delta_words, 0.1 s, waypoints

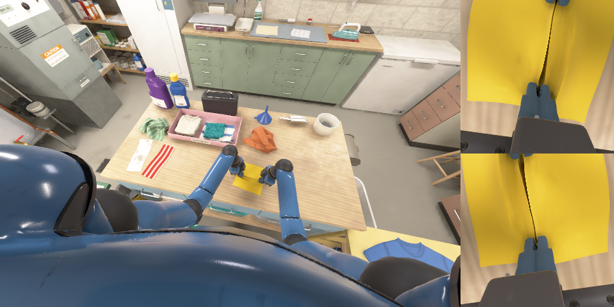R 180 833 335, -28 95 9, 31 0 95, 4. L 62 834 376, 28 95 -8, -31 1 -95, 4. Base. Camera 851, 0 85 53, 100 0 0

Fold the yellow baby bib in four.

R right 1 down 1 away 1 tipaway 0 open 21 L left 1 down 1 tipaway 0 open 21 B500500500
